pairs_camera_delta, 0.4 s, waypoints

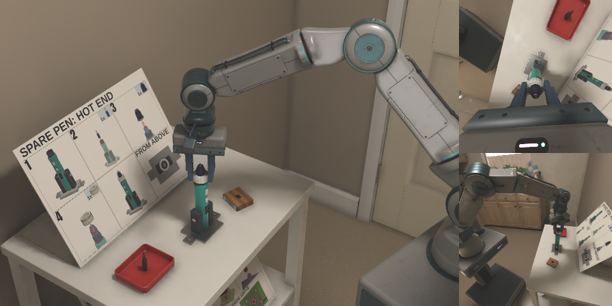R -64 49 1592, 0 80 60, -100 -6 8, 34. Camera 1151, 0 -80 -60

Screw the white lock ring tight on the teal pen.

position x=-1 y=-1 z=-2 rotation rx=-0.2 ry=+39.8 rz=+29.5 grip=-33
